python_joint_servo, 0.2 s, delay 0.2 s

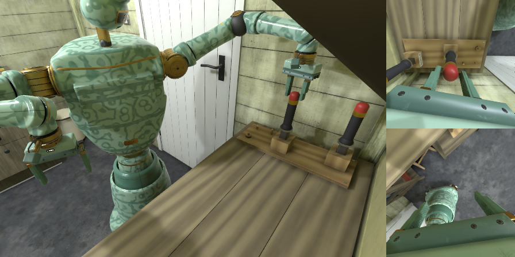R joints 112 55 -100 138 -119 102 -130, 360 -202 929, 0 0 -100, 0 -100 0, 110. L joints 4 117 -3 80 149 -102 123, 416 601 1043, 0 0 -100, -98 -21 0, 46. Torso joints 254. Base. Camera 911 -8 1354, -78 31 -54, 39 92 -4
right.servo_j([1.953, 0.967, -1.750, 2.404, -2.074, 1.778, -2.270])
right.gripper.move(0.110)
left.servo_j([0.069, 2.034, -0.052, 1.389, 2.609, -1.781, 2.148])
left.gripper.move(0.046)
torso.move(0.254)
base.move(0.000, 0.000, 0.000)

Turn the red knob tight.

left.servo_j([0.073, 2.012, -0.029, 1.386, 2.597, -1.809, 2.060])
left.gripper.move(0.023)
